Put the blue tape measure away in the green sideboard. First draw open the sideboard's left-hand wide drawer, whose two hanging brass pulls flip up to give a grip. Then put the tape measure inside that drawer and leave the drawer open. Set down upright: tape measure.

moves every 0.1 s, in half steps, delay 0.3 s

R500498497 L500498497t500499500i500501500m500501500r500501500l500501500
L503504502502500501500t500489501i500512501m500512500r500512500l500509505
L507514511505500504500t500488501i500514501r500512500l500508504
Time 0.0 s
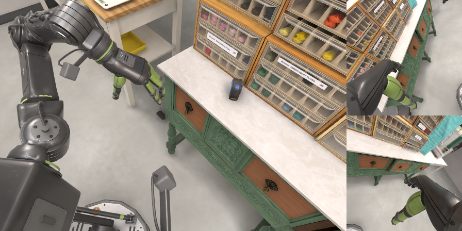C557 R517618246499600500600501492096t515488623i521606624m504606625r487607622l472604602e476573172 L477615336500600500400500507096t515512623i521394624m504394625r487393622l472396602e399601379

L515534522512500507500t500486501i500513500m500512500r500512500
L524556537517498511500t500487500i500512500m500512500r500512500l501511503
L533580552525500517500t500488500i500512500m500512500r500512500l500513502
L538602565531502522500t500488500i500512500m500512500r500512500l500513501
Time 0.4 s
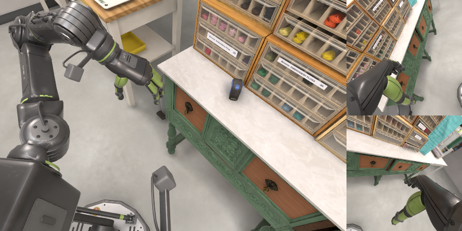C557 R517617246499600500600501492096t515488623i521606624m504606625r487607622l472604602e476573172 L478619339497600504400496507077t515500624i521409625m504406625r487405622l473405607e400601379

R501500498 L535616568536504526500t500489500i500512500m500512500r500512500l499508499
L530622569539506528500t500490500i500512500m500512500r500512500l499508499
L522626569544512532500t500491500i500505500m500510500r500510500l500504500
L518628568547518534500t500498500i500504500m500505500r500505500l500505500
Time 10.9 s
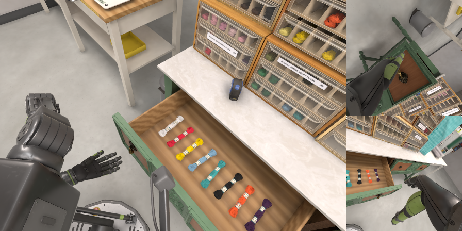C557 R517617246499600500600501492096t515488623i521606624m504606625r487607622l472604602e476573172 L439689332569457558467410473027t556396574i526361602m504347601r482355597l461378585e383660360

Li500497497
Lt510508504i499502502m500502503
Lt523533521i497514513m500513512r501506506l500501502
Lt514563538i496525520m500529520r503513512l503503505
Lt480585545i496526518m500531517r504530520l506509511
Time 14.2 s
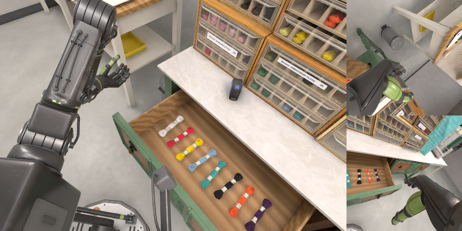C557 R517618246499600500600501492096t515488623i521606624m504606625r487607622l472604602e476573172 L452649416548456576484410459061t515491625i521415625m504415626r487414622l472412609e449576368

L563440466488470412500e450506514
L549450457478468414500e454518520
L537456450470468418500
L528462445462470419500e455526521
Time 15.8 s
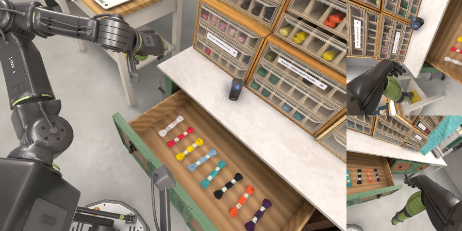C557 R517617246499600500600501492096t515488623i521606624m504606625r487607622l472604602e476573172 L482623382489591539407504463061t515491625i521415625m504415626r487414622l472412609e390594373

L626518479483548456500
L637524475503542474500
L643530473520536490500
L643530473536532506500
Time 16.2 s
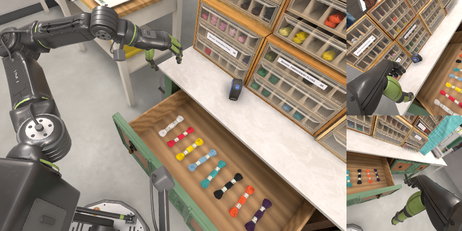C557 R517617246499600500600501492096t515488623i521606624m504606625r487607622l472604602e476573172 L502624377538592504408538488061t515491625i521415625m504415626r487414622l472412609e393612378

L647526476552526521500
L643522477559518531500
Re502500504 L626514472556508536500e703532469
L602506468547502534500
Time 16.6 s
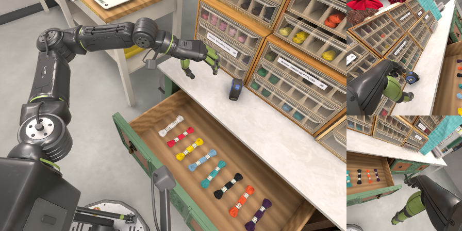C557 R517618246499600500600501492096t515488623i521606624m504606625r487607622l472604602e476573172 L533630373542591509410539519061t515491625i521415625m504415626r487414622l472412609e425615385

L565496470533498526500
L532500479520498516500
L509498492
hold
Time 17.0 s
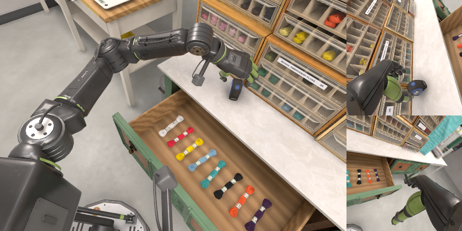C557 R518618246499600500600501492096t515488623i521606624m504606625r487607622l472604602e476573172 L557633368520590539406506534061t515491625i521415625m504415626r487414622l472412609e461619377

L498498499500498500500
hold
hold
hold
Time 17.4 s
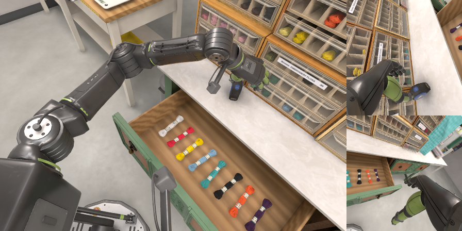C557 R517618246499600500600501492096t515488623i521606624m504606625r487607622l472604602e476573172 L559633367516588544406500534061t515491625i521415625m504415626r487414622l472412609e464619375

hold
L493496499
hold
hold
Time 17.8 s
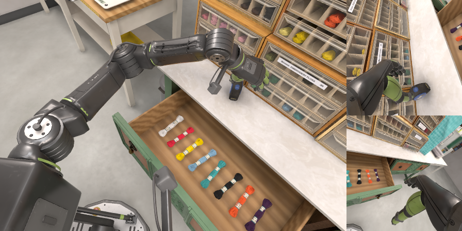C557 R517618246499600500600501492096t515488623i521606624m504606625r487607622l472604602e476573172 L560633366515588544406500533061t515491625i521415625m504415626r487414622l472412609e465619375

hold
L493506505500498500500r500503500l500503500
L488518516500496500500t500493500i500504500m500502500
L486534527500494500500t500497500i500503500m500503500
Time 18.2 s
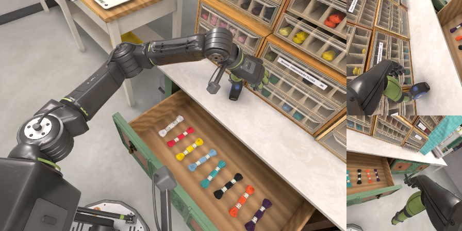C557 R517618246499600500600501492096t515488623i521606624m504606625r487607622l472604602e476573172 L559633367515588544406500533061t515491625i521415625m504415626r487414622l472412609e464619375

L488546531500494500500t500490499i500505500m500503499
L495552529t500501500i501500500m500501500
L500552526t500496500i500505500m500505500r500505500l500505500
L504542518i500505500
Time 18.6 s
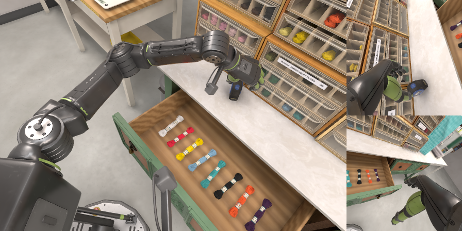C557 R517618246499600500600501492096t515488623i521606624m504606625r487607622l472604602e476573172 L557639371514588545405500530055t515487625i521418625m504417626r487417622l472415609e460621377

L503528512m500505500r500505500l500504500
L501514506t500494499i500503500m500502500l500502500
Lt500501500i500501500
Lt500501500
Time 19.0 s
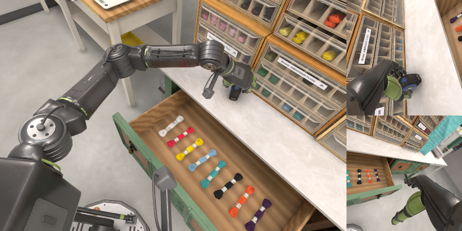C557 R517618246499600500600501492096t515488623i521606624m504606625r487607622l472604602e476573172 L558648376513588545404500529047t515484625i521422625m504421625r487421622l472419609e458623378

Lt500496500i500506500m500506500r500506500l500506500
Lt500488500i500512500m500512500r500512500l500512500
Li500512500m500512500r500512500l500512500
Li500501500l500506500
